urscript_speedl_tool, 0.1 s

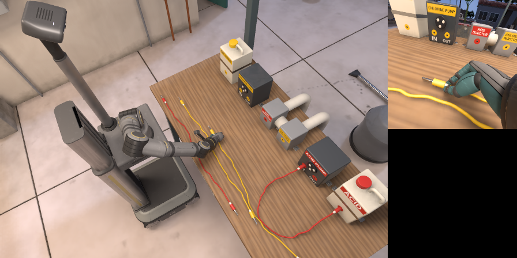R -11 1234 670, -20 81 55, 94 0 34, 0, tips 15 30 105, 16 45 106, 6 36 61. Base. Camera 2106, -8 86 50, 100 10 0

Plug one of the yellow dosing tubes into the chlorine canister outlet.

speedl(in_tool([0.115, 0.016, -0.072, -0.16, 0.00, 0.22]), a=5)
rq_move(255)
set_thumb([0.000, 0.000, 0.000])
set_index([0.000, 0.000, 0.000])
set_middle([0.000, 0.001, -0.017])
set_base([0.000, 0.000, 0.00])
